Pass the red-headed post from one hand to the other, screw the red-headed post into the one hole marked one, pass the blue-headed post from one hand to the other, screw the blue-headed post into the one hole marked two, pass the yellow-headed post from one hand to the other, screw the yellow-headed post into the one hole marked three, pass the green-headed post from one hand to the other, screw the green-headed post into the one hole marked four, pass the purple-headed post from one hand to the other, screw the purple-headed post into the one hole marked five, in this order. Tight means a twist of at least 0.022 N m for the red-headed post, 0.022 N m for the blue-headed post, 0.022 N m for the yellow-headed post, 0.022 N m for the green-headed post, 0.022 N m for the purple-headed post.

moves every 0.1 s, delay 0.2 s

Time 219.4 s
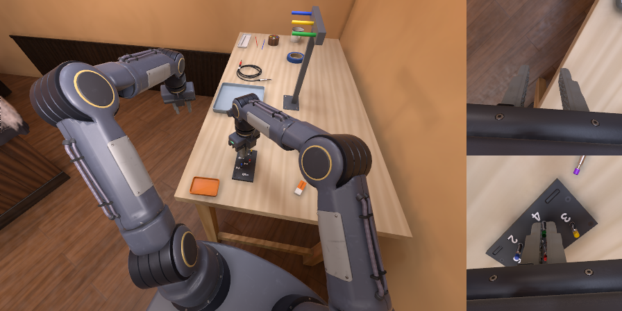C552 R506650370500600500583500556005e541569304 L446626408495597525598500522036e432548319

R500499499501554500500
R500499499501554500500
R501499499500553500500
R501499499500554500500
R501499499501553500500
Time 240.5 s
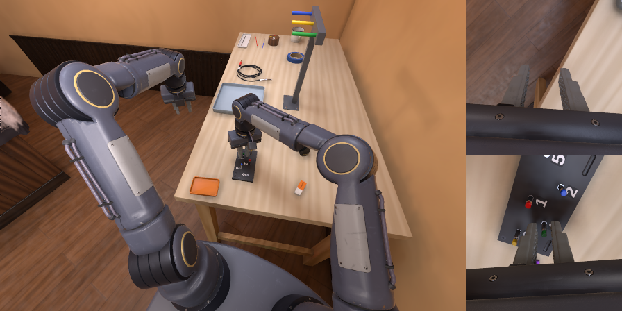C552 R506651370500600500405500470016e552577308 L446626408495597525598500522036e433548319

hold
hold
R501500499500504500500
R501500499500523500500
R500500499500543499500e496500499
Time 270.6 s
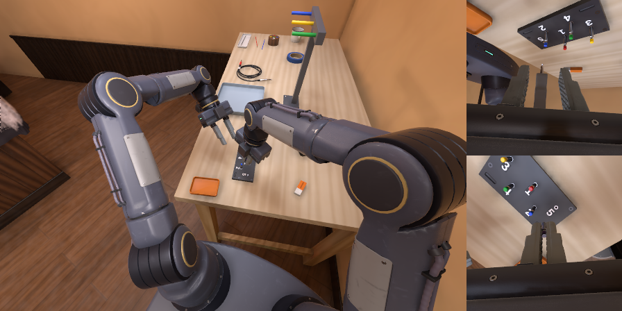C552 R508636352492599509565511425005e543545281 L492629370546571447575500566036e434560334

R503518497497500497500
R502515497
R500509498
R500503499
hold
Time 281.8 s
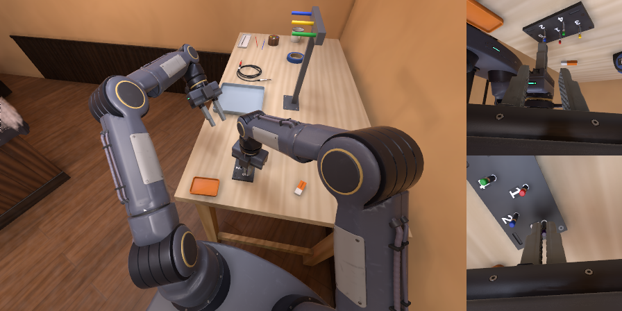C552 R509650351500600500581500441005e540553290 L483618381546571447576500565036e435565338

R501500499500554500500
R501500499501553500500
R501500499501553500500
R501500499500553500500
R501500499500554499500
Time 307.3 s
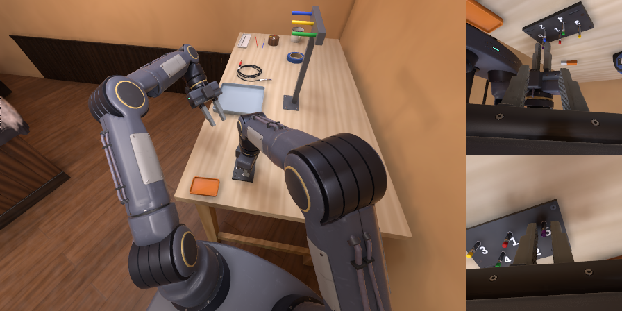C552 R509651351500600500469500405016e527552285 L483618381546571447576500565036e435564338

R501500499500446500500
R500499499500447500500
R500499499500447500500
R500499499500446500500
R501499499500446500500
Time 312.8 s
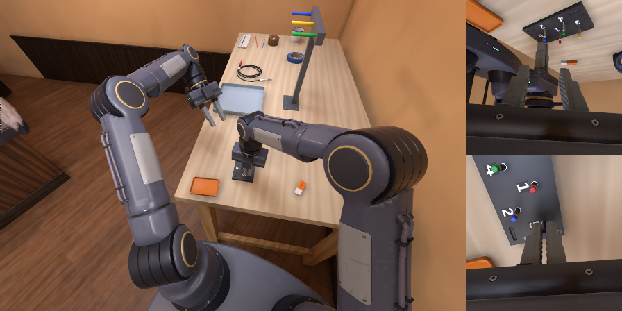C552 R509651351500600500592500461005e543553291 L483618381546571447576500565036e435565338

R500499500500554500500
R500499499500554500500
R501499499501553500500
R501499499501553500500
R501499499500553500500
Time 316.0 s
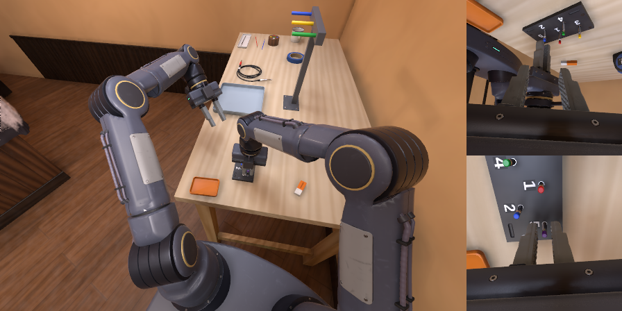C552 R509651351500600500600500494016e545554292 L483618381546571447576500565036e435564338

R500500499500447500500
R501499499500446500500e518510509
R501499499500446500500
R500499499500445500500
R500500498500447500500
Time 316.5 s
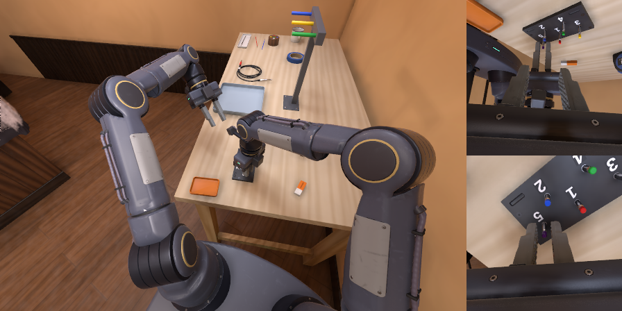C552 R509651351500600500558500581016e553558295 L483618381546571447576500565036e435564338

R501500498500446500500
R501499499500447500500
R500499499500446500500
R500500499500446500500
R500500499500446501500
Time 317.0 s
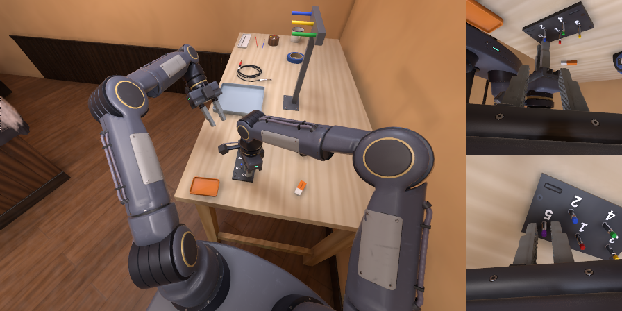C552 R509651351500600500462500592016e560562299 L483618381546571447576500565036e435564338

R501499499500446501500
R501499499500446500500
R500500498500445500500
R500500499500450500500
R500499499500468500500
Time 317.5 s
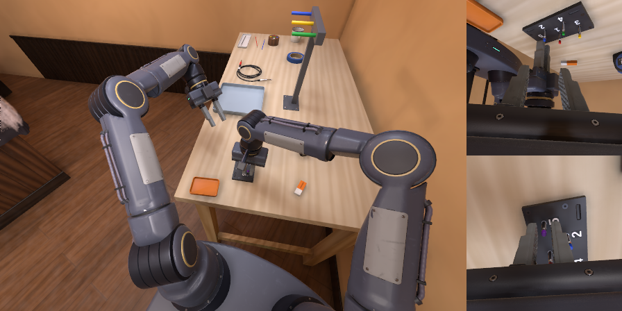C552 R509651351500600500401500516016e566568302 L483618381546571447576500565036e435564338

hold
hold
R501500499500500500484
hold
hold
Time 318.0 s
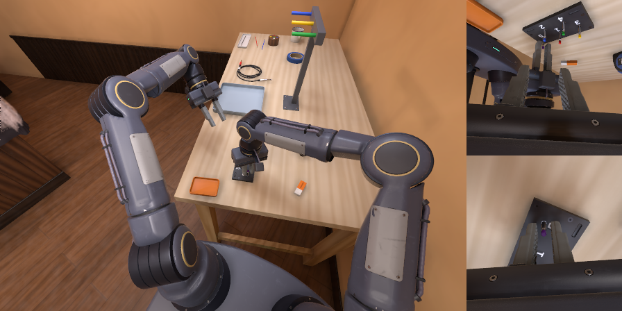C552 R509651351500600500405500469016e568571303 L483618381546571447576500565036e435564338

R500499498
hold
hold
R500499498500504500500
R500499498500523500500e499499499
R500499498500543500500
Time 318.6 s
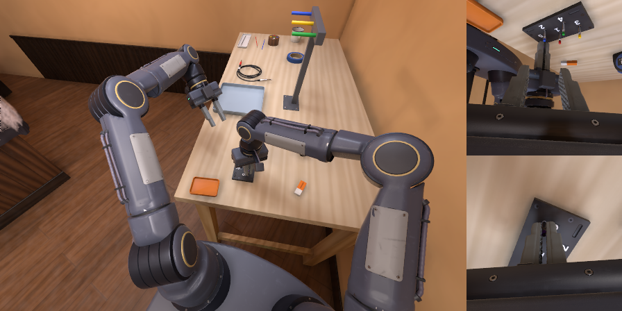C552 R509651351501600500405500469005e568571303 L483618381546571447576500565036e435564338

R500499498500553500500
R500499498500555500500
R500499498500555500500
R500499498500554500500
R500499499500556500500
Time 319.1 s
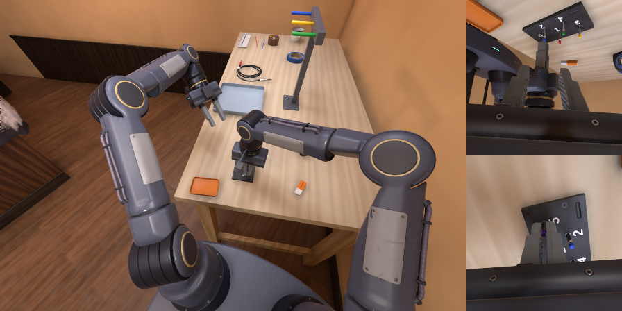C552 R509651351500600500409500542005e565567301 L483618381546571447576500565036e435564338

R499499499500556500500
R499499499500554500500
R499499499501554500500
R499499499501554500500
R499499499500555500500e489494496
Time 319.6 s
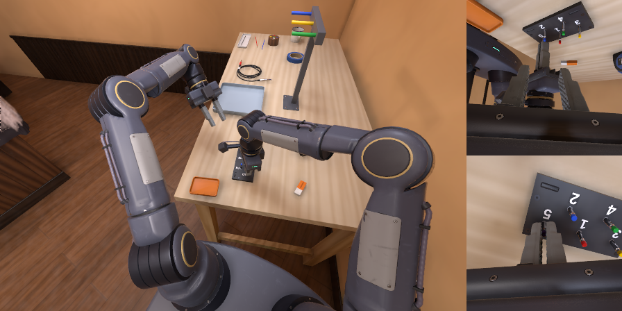C552 R509651351500600499490501599005e558561298 L483618381546571447576500565036e435564338

R499499499500554500500
R499499499500555500500
R500499499501555500500
R500499500501555500500
R500499500500554500500
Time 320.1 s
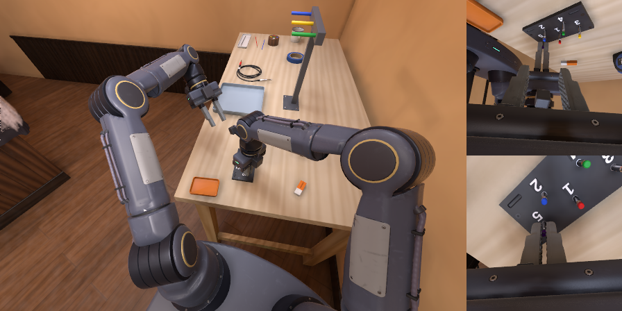C552 R509651350500600500579500561005e551557295 L483618381546571447576500565036e435565338

R500499500500555500500
R500499500501555500500
R500499500501554500500
R500499500501555500500
R500499500501555500500
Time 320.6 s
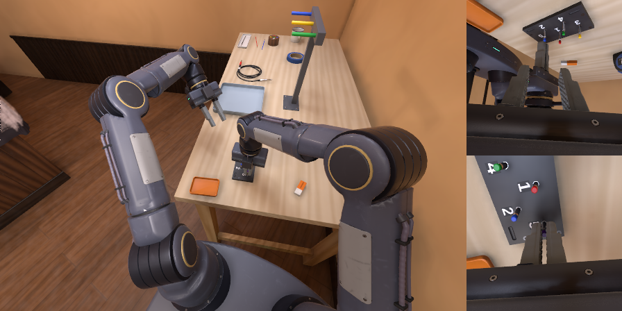C552 R509651351500600500593500463005e542553291 L483618381546571447576500565036e435565338

R500499499501556500500
R501499499500555500500
R501499499500555500500
R501499499500551500511
R501499499501533500500
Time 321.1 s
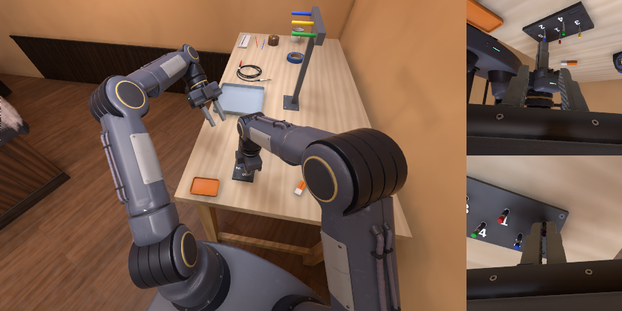C552 R509651351500600500515500401005e532552287 L483618381546571447576500565036e435565338

hold
R500499499500502500500
hold
hold
hold
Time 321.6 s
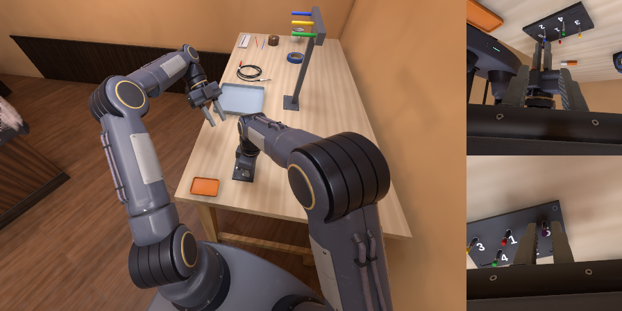C552 R509651351500600500466500406016e528552285 L483618381546571447576500565036e435564338

R501499499
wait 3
R500499499500478500500
R500499499500456500500
R501499499500449500500
R501500498500449500500
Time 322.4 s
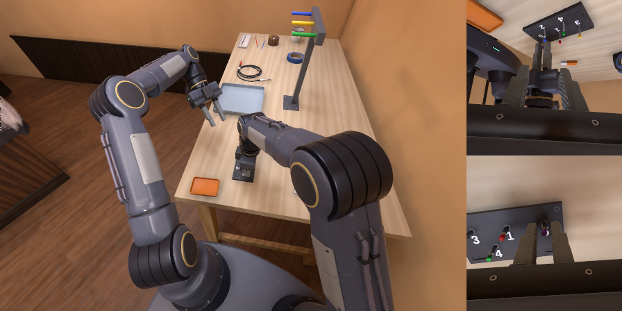C552 R509651351500600500488500401016e529552286 L483618381546571447576500565036e435564338

R500500498500449500500
R500499499500449500500
R500499499500450500500
R501499499500448501500
R501499499500449501500
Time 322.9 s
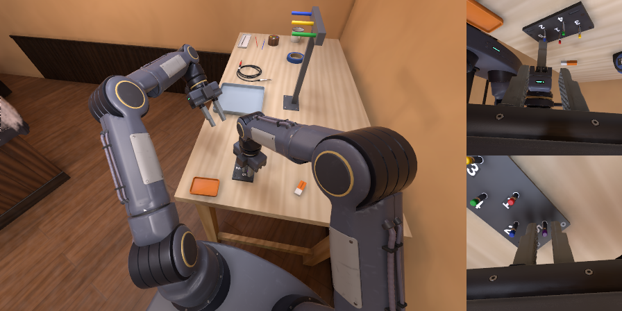C552 R509651351500600500575500433016e538553289 L483618381546571447576500565036e435564338

R501499499500450500500
R500500499500449500500
R500500499500453500500
R500499499500471500500
R500499498500490500500
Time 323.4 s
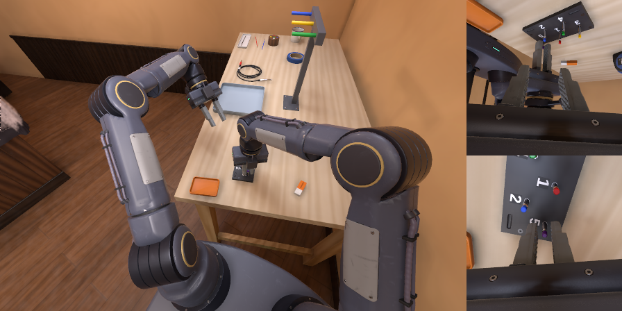C552 R509651351500600500597500523016e547555293 L483618381546571447576500565036e435564338

hold
R501499499500501500484
hold
hold
hold
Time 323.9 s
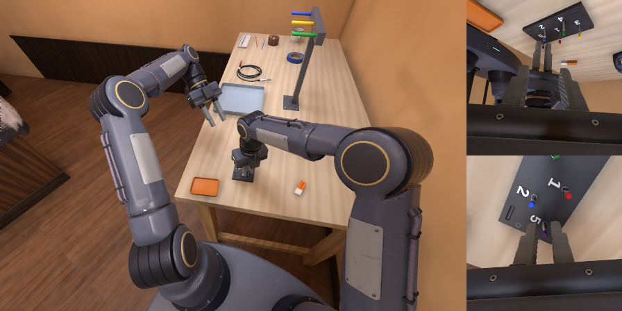C552 R509651351500600500592500539014e549555294 L483618381546571447576500565036e435564338

R500500499501503500500
R500500499501517500500
R500500499500532500500
R500500499500540500500
R500500498500541500500e491498497
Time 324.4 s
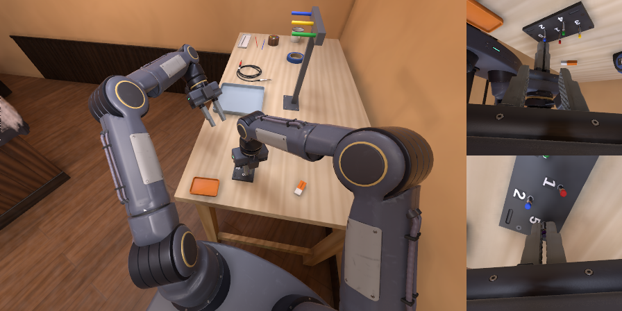C552 R509651351500600500598500522005e548555293 L483618381546571447576500565036e435564338

R500500498500542500500
R500500498500542500500
R500500499500542500500
R500500499501539500500
R500500499501525500500
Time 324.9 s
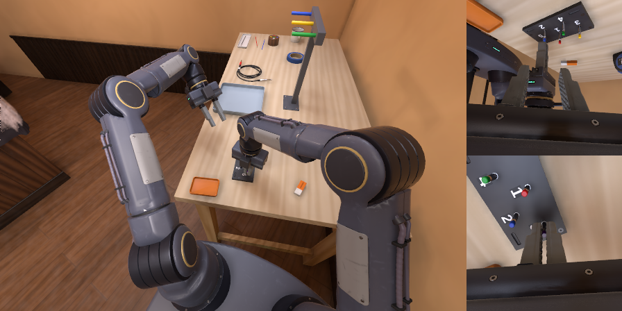C552 R509651351500600500585500447005e542553291 L483618381546571447576500565036e435564338

hold
hold
hold
R500500499500500500519
hold
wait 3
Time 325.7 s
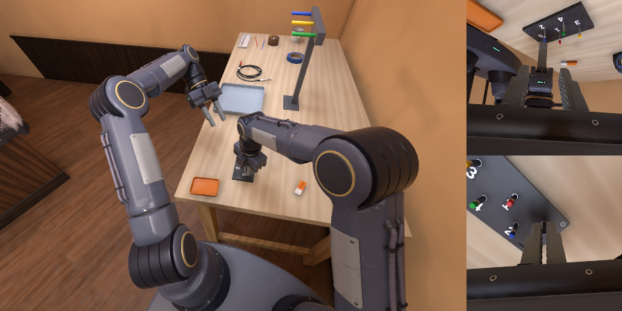C552 R509651351500600500565500424005e538553289 L483618381546571447576500565036e435565338

hold
R501491499
R501479499
R502469497
R504466494
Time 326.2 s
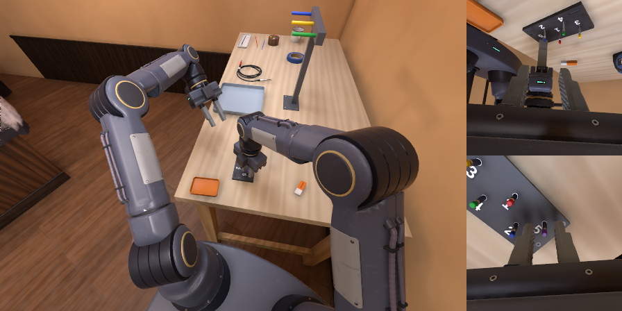C552 R509650351500600500565500424024e538552289 L483618381546571447576500565036e435564338

R510464489
R518463482
R524465477
R526465475
R523470478
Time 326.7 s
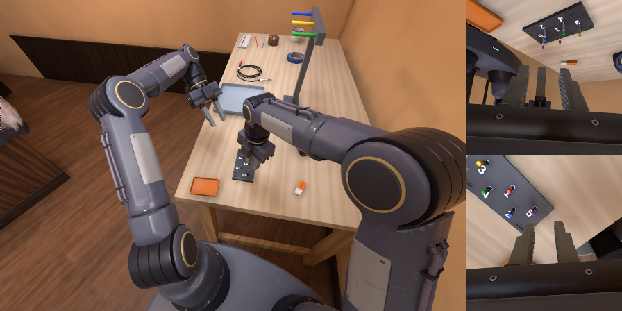C552 R513632346500600500565500424024e544544279 L483618381546571446576500565036e435564338

R517478483
R509488490
R504495495
hold
hold
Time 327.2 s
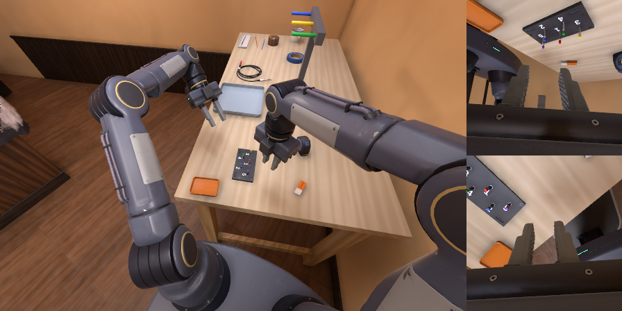C552 R523618337500600500565500424024e552537267 L483618381546571447576500565036e435565338

hold
hold
hold
hold
hold
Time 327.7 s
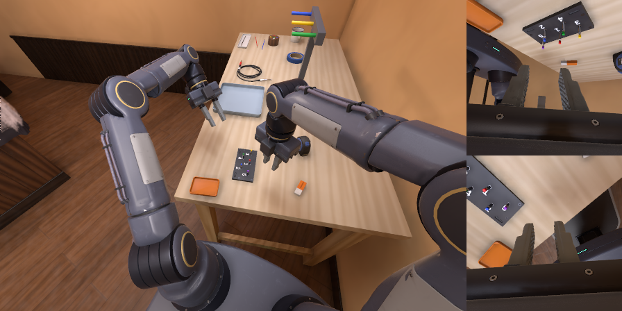C552 R524618337500600500565500424024e552537267 L483618381546571447576500565036e435565338

hold
hold
hold
hold
hold
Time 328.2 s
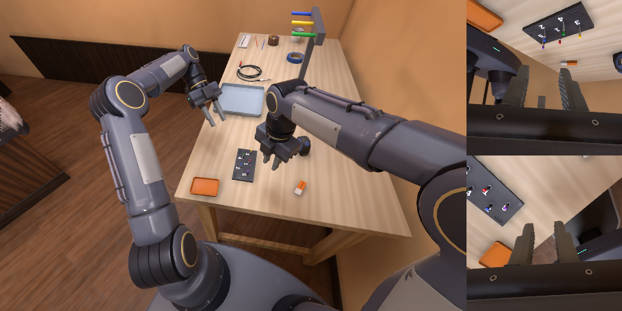C552 R524618337500600500565500424024e552537267 L483618381546571447576500565036e435565338

done
